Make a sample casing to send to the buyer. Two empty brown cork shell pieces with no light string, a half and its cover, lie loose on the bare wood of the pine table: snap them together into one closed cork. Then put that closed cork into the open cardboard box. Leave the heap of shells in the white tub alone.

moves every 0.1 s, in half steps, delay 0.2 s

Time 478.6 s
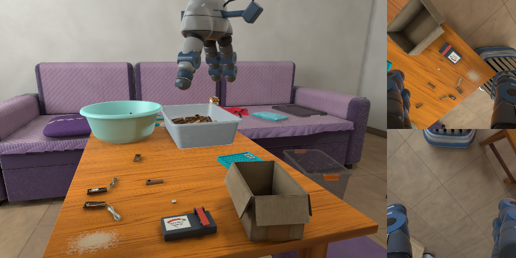C515 R460505262500600500550500586114t500428616i515570617m485570617e399405247 L505507364500600500450500414114t500572616i515429617m485429617e445404357

hold
R500504500 L500504500
R500514500e500516500 L500516500e500516500
R500530500e497532500 L499530501e499532501
R499542501e500542500 L499542501e500542500
R499550501e503544500 L500550500e504544499
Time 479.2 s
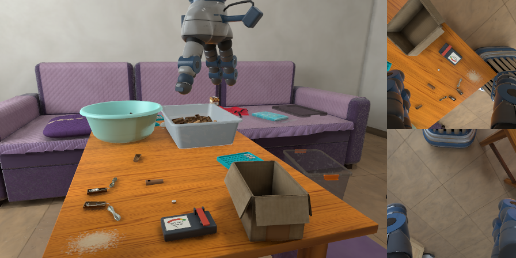C515 R460507262500600500550500586114t500428616i515570617m485570617e399407247 L505509364500600500450500414114t500572616i515429617m485429617e445405357

R500546500e503542500 L500546500e504544499
R500544500e500542500 L500542500e500540500
R499540501e500540500 L500538500e499540501
R497540500e500540500 L499540501e500540500
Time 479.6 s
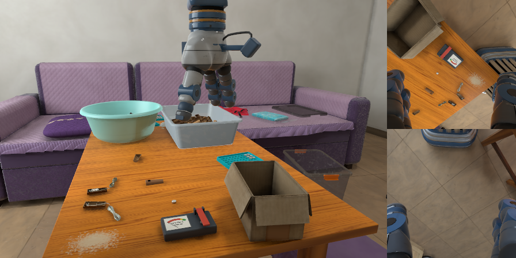C515 R460518262500600500550500586114t500428616i515570617m485570617e400416247 L505520364500600500450500414114t500572616i515429617m485429617e446415356

R500538500e500540500 L500540500e500540500
R500536500e500540500 L499538499e497540500
R500538500e500540500 L499538501e497540500
R500534500e497538500 L499532501e497538500
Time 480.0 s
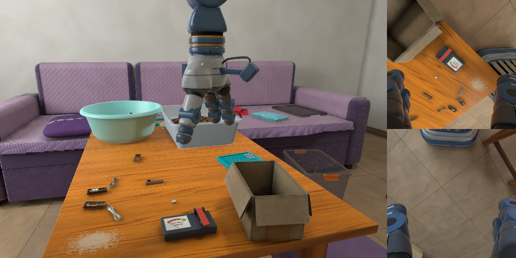C515 R460527262500600500550500586114t500428616i515570617m485570617e400425247 L505529364500600500450500414114t500572616i515429617m485429617e446424356

R500522500e494530500 L500522500e494530500
hold
hold
hold
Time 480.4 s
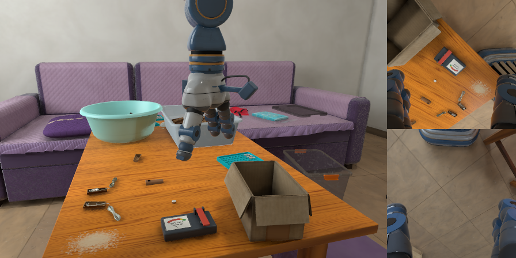C515 R460533262500600500550500586114t500428616i515570617m485570617e399433247 L505535364500600500450500414114t500572616i515429617m485429617e445432357

hold
hold
hold
hold
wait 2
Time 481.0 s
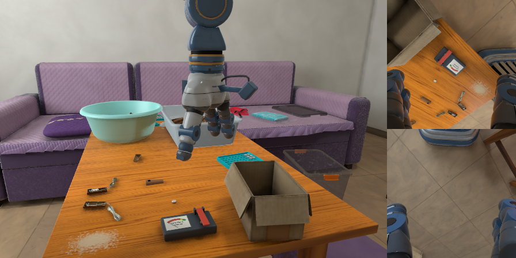C515 R460533262500600500550500586114t500428616i515570617m485570617e399433247 L505535364500600500450500414114t500572616i515429617m485429617e445432357

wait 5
L492506514500508500500t500497500i500504500m500504500
L481514531500516500500t500491500i500510500m500510500
L469522551500524497500t500488500i500512500m500512500
L461528566500532497500t500489500i500511500m500511500
L457532575501536499500t500489499i500511499m500511499
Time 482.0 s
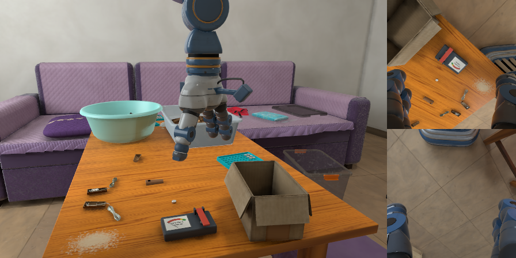C515 R460533262500600500550500586114t500428616i515570617m485570617e399433247 L503536367500600500445500417113t500569616i515433618m485433618e444432358

L454534581503538497500t500489500i500511500m500511500
L453536580501540496500t500489499i500511499m500511499
L453536580501540499500t500488498i500512497m500512497
L453534580501538499500t500488495i500512495m500512495
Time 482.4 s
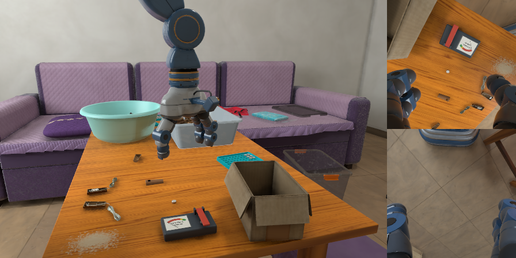C515 R460533262500600500550500586114t500428616i515570617m485570617e399433247 L494544383502600501425502434087t500556616i515446617m485446617e442432368

L453534580501538499500t500494499i500503500m500503500
L453536580503540497500t500490498i500508499m500508499
L454538578503540497500t500497498i500503498m500503498
L456544577501538499500t500495498i500505498m500505498
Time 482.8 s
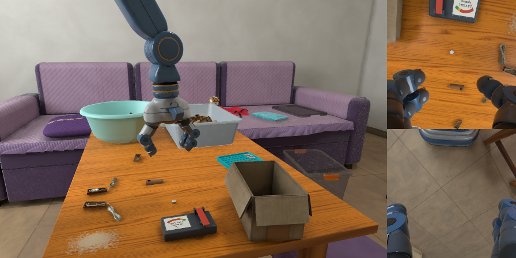C515 R460533262500600500550500586114t500428616i515570617m485570617e399433247 L483551401504600501409504459062t500543613i515458614m485458614e440436379

L460550573501534499500t500489496i500509497m500509497
L467558557504528499500t500501500i500499500m500499500
L476560541504520499500t500495498i500504499m500504499
L488554521501512499500t500506500i500496499m500496499
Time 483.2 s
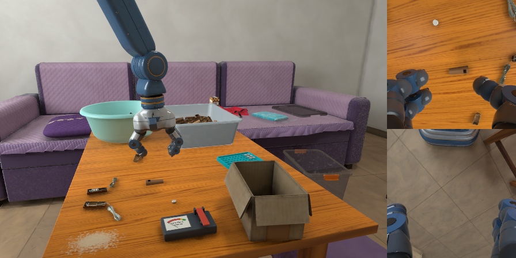C515 R460533262500600500550500586114t500428616i515570617m485570617e399433247 L474561418505600501401505487052t500537612i515463613m485463613e437443391

L494544509
L499524501
Li500498500m500498500
hold
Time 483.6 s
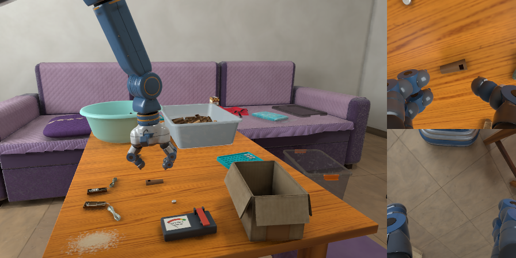C515 R460533262500600500550500586114t500428616i515570617m485570617e399433247 L471573423506600502400506497051t500537611i515463612m485463612e438451398

hold
L501514496
L503528491
L501532493
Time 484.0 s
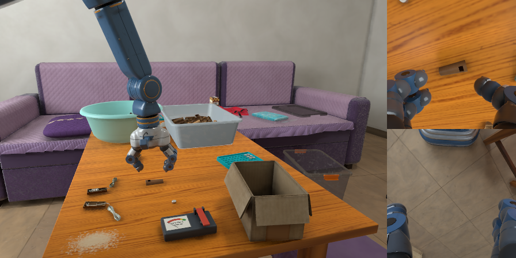C515 R460533262500600500550500586114t500428616i515570617m485570617e399433247 L471574423506600502400506497056t500540611i515461612m485461612e438452399

L501530496500498500500
L501526499
L499524499t500497498i500503498m500503498
L499516499t500492497i500508497m500508497
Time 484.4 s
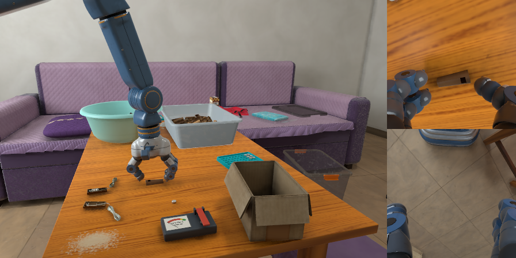C515 R460533262500600500550500586114t500428616i515570617m485570617e399433247 L471581422506600502400506497056t500540611i515461612m485461612e441457399

L500508500t500499500i500501500m500501500
Lt500498499i500502499m500502499
Lt500499499i500501499m500501499
hold
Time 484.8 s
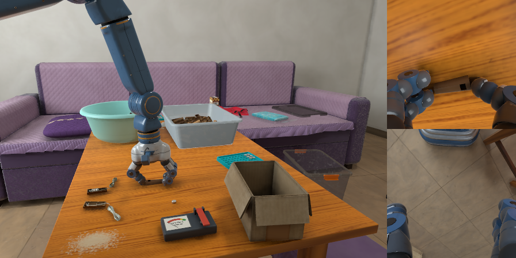C515 R460533262500600500550500586114t500428616i515570617m485570617e399433247 L471584422506600502400506496048t500536609i515465611m485465611e442460400

hold
Lt500497499i500502499m500502499
hold
hold
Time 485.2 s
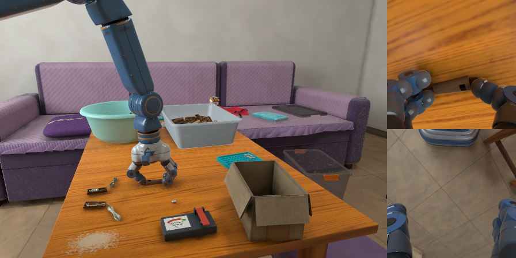C515 R460533262500600500550500586114t500428616i515570617m485570617e399433247 L471584422506600502400506496046t500535608i515466609m485466609e442460400

L500494500i500502500m500502500
L500490500
L500484500t500499500
L500476500500502500500
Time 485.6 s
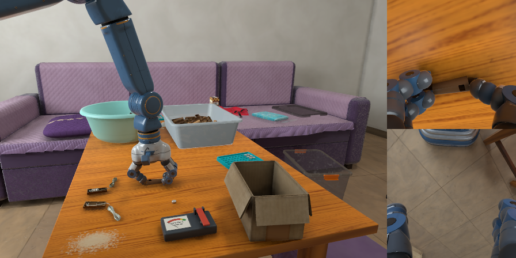C515 R460533262500600500550500586114t500428616i515570617m485570617e399433247 L471584422506600502400506496043t500533607i515468609m485467609e442460400

L497458503500506500500t500498500i500501500m500502499
L494444511500512500500
L485452533501536501500
L475472551501560504500i500501500m500503499
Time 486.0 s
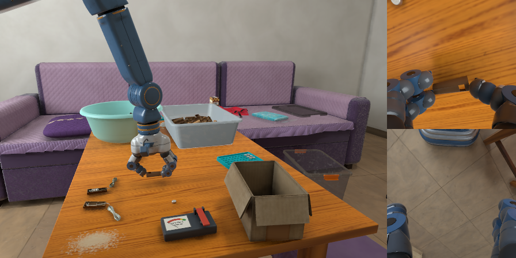C515 R460533262500600500550500586114t500428616i515570617m485570617e399433247 L471578422506600502400506498042t500533607i515469609m485467610e440455399

L470490563501572504500
L470500565503576503500
L470506565503578503500
L468506564501578504500
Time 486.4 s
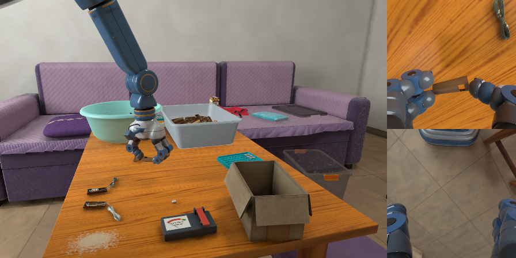C515 R460533262500600500550500586114t500428616i515570617m485570617e399433247 L466571434505600501410504544041t500533607i515470609m484467610e432452404

L468504564501576504500
L470504565501576501500
L471506564501576501500
L470506563501576501500
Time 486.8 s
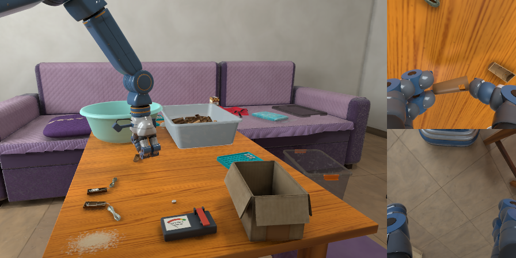C515 R460533262500600500550500586114t500428616i515570617m485570617e399433247 L459572448502600500450501586041t500533607i515470609m484467609e423458413

L472504560500572503500
L474504553499562501500
L481504540500546500500
L489502526500532500500
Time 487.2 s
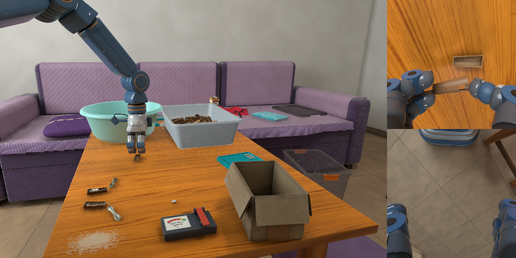C515 R460533262500600500550500586114t500428616i515570617m485570617e399433247 L453573462500600499503501600041t500533607i515470609m484467609e414466420

L494500511500516500500
hold
hold
hold
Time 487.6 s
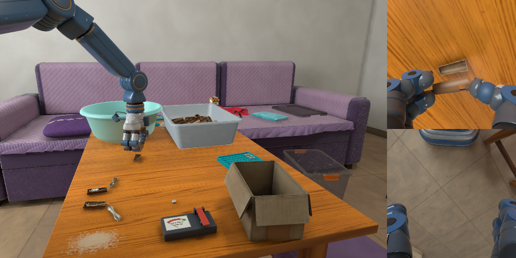C515 R460533262500600500550500586114t500428616i515570617m485570617e399433247 L450574466500600499523501597041t500533607i515470609m484467609e411470423

L496510501501500501500
L490522504
L489526506499500501500
L489524506
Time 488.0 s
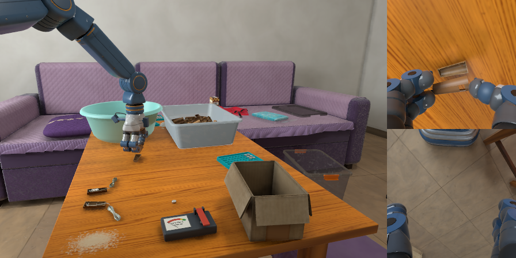C515 R460533262500600500550500586114t500428616i515570617m485570617e399433247 L450576467500600499523501597041t500533607i515470609m484467609e411470423

L493520504
L496514501501500501500
L500508500
L500504500
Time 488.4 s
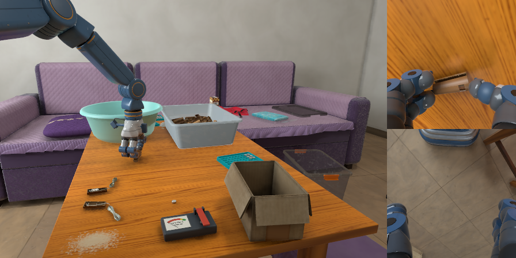C515 R460533262500600500550500586114t500428616i515570617m485570617e399433247 L448581468499600498523502597041t500533607i515470609m484467609e411475424

hold
hold
L500500500
Lm501503499
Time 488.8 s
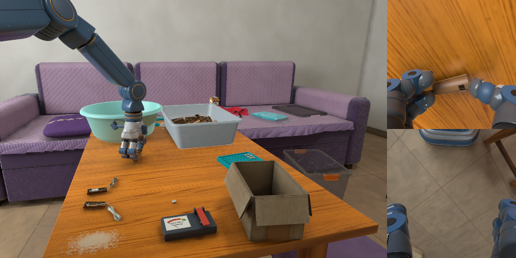C515 R460533262500600500550500586114t500428616i515570617m485570617e399433247 L448581468499600499523501597041t500533607i515470609m484467609e411476424

Lt500499500m500501500
Lt500501500m500499500
Li500498500
Lt500503500i500497500m500498500
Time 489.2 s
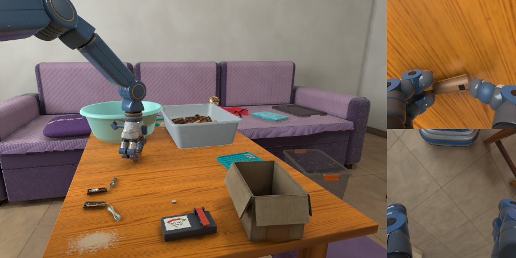C515 R460533262500600500550500586114t500428616i515570617m485570617e399433247 L448582468499600499523501597041t500533607i515470609m485467610e411476424

Lt500503501i500496500m500497501
Lt500504501i500495501m500497501
hold
Lt500502501
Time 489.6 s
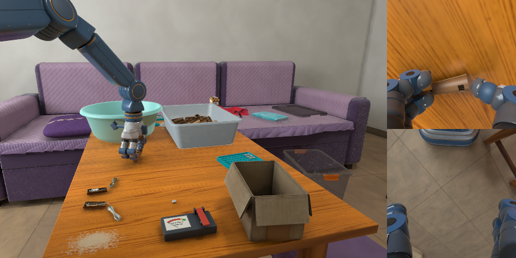C515 R460533262500600500550500586114t500428616i515570617m485570617e399433247 L448582468499600499523501597046t500535608i515467609m485465610e411476424

Li500498501
L500498500
L500484500
L499468496
L497470475496500499500
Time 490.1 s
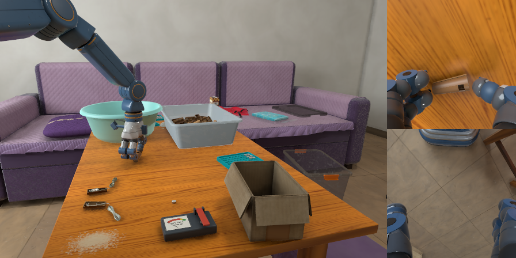C515 R460533262500600500550500586114t500428616i515570617m485570617e399433247 L448581468499600499523501597051t500538609i515464610m485464611e411476424

L497484455491498497500
L498500456493498499500
L498512470496500499500
L498516487
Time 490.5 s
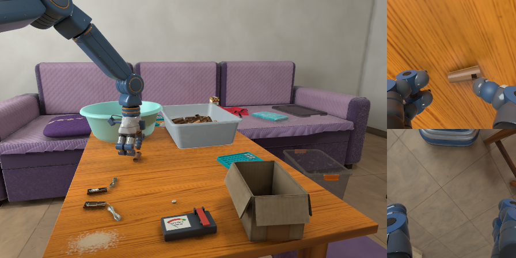C515 R460533262500600500550500586114t500428616i515570617m485570617e399433247 L447576461500600495522505597051t500538609i515464610m485464611e410469423

L499516496
L500514500
L500516500
L499520499t500501501
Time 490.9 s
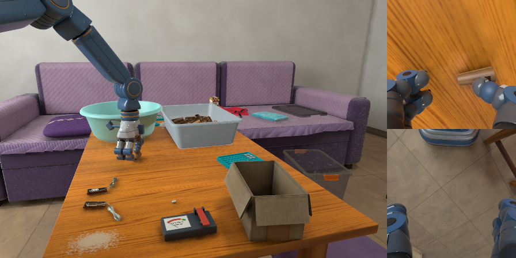C515 R460533262500600500550500586114t500428616i515570617m485570617e399433247 L447579459500600495523505597050t500537609i515464610m485464611e410469423

L499524496496500501500t500503502
L500524494
L499520493t500505503
L499506493
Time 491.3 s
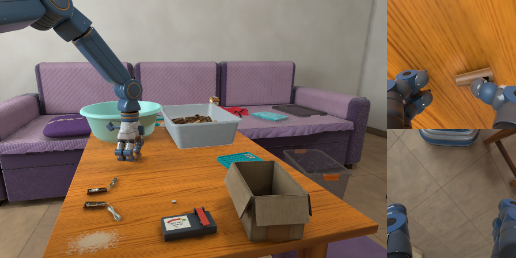C515 R460533262500600500550500586114t500428616i515570617m485570617e399433247 L447580459501600496522504597048t500535607i515464610m485464611e410470423

L499490496t500507505i500498501m500499501
L500480511499500501500t500508505m500498502
L500476528503500500500
L500482537506500500500t500501500
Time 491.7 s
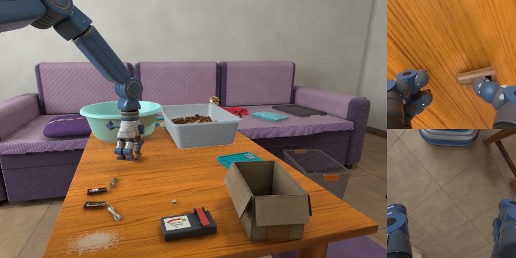C515 R460533262500600500550500586114t500428616i515570617m485570617e399433247 L447578459500600495522505597053t500539610i515463611m485463611e410469423

L500494540506500500500t500498499i500499501m500499500
L502500527506500500500
Lt500498499
L500498500500500500500
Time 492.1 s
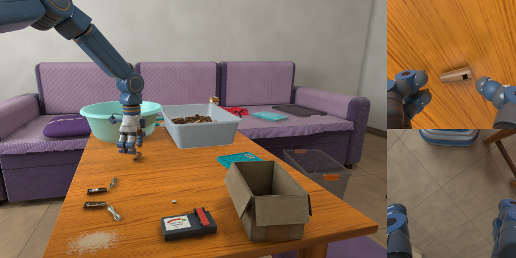C515 R460533262500600500550500586114t500428616i515570617m485570617e399433247 L447576467500600499522501597057t500542611i515462612m485462612e410470423

hold
hold
L500518500
L501534501500502500500
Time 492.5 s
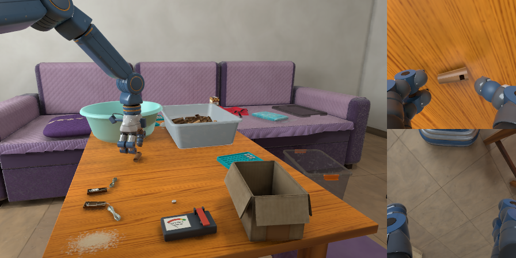C515 R460533262500600500550500586114t500428616i515570617m485570617e399433247 L448576467500600499522501597056t500540611i515461612m485461612e410470423

L501540501
L500536500
L500520500
L500506500
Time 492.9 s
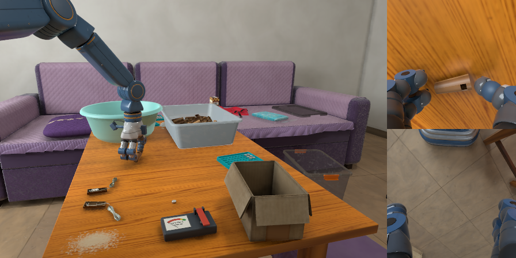C515 R460533262500600500550500586114t500428616i515570617m485570617e399433247 L448582467500600499523501597056t500540611i515461612m485461612e411475424

hold
Lt500497498i500503498m500503498
Lt500495497i500505497m500505497
hold
Lt500495499i500505499m500505499
Lt500495499i500505499m500505499
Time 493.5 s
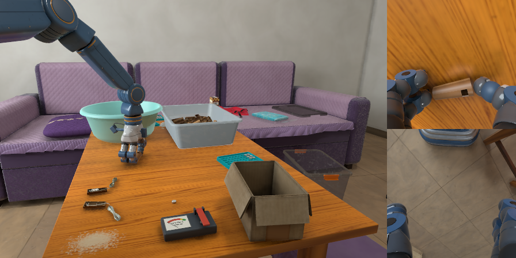C515 R460533262500600500550500586114t500428616i515570617m485570617e399433247 L448584467500600499523500597052t500538609i515463611m485463611e411477424

Lt500495500i500505500m500505500
Lt500499499i500501499m500501499
Lt500498499i500501499m501502499
Lt500496498i500501499m501504498
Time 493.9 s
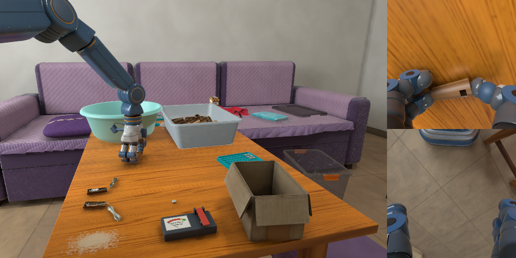C515 R460533262500600500550500586114t500428616i515570617m485570617e399433247 L448584467500600499523501597043t500534608i515468609m484467610e411477424

Lt500496498
Lt500495498i500502499m500505498
hold
Lt500496499
